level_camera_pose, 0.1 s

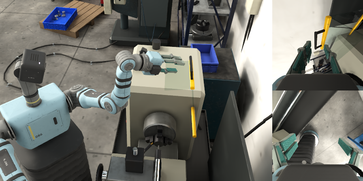R -297 1160 325, 0 100 0, -78 0 -62, 120. L 163 652 874, 86 36 37, -38 92 -1, 40. Camera 2286, 0 67 74, 100 0 0
R426790331500600500422500438120 L541663469586536537462592499040

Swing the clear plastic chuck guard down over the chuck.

L542663474585532541464593502040
